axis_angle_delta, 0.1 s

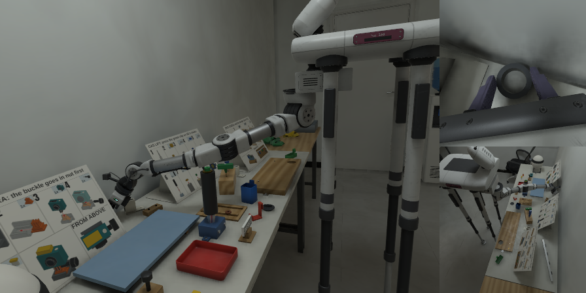R 930 479 32, 56 32 -77, 48 -88 -1, 60. Base. Camera 73 1215 517, 40 -89 -23, -92 -40 -7

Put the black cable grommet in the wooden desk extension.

position: -1.1 -1.3 3.7; rotation: -0.12 -0.02 -0.99 1.3; gripper: 5.0
base: 0.0 0.0 0.0
